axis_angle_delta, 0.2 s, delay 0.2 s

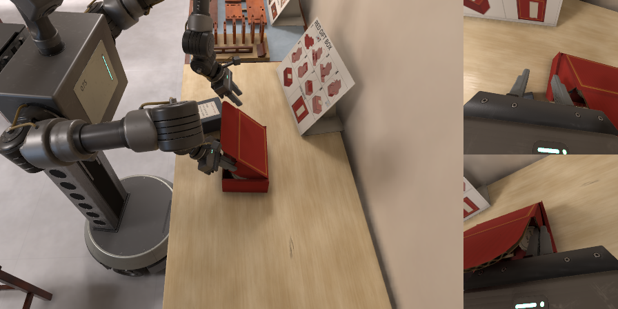R 540 -92 147, 75 5 -66, 1 -100 -7, 2. L 533 198 178, 57 5 -82, 10 -100 0, 45. Base. Camera 599 -663 1028, -6 57 -82, 99 10 0

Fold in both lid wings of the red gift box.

right position: 0.0 0.0 -0.2; rotation: -0.18 0.97 -0.14 0.6; gripper: 0.0
left position: 9.4 -2.6 -0.6; rotation: -0.09 0.99 -0.04 18.3; gripper: 8.0
base: 0.0 0.0 0.0
